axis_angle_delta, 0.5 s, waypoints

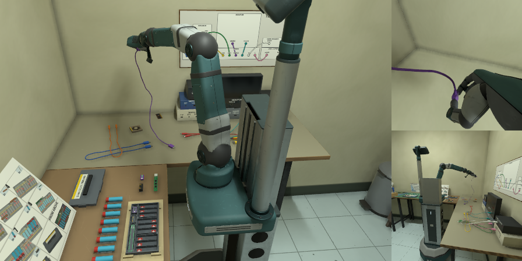R 338 -607 1285, -17 -85 -50, 94 -30 18, 7, tips 18 31 107, 18 62 108, 7 45 63. Base. Camera 212 767 1633, -10 -85 -51, -99 10 2

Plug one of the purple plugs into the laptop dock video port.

position: 11.8 6.4 -3.0; rotation: 0.31 0.17 0.93 12.3; gripper: 0.0; thumb: 0.2 1.7 -0.8; index: 0.4 -1.7 -1.0; middle: 0.0 0.0 0.1
base: 0.0 0.0 0.0
